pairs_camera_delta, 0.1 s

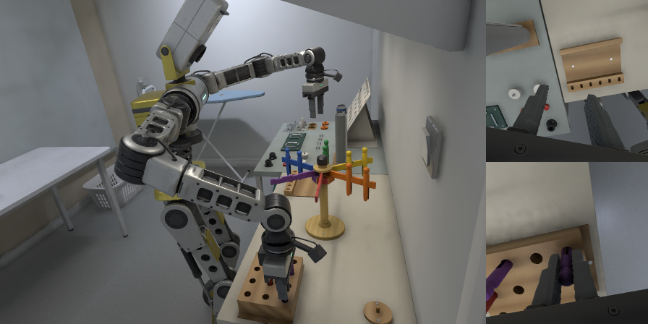R 92 290 700, 13 91 40, -30 42 -85, 14. L 285 -190 1195, 14 91 40, -67 38 -63, 45. Base. Camera 628, -13 -91 -40

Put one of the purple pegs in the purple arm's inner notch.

R: position x=-1 y=-3 z=-1 rotation rx=+0.0 ry=+0.0 rz=+0.0 grip=-14 | base forward=+0 left=+0 turn_left=+0.0
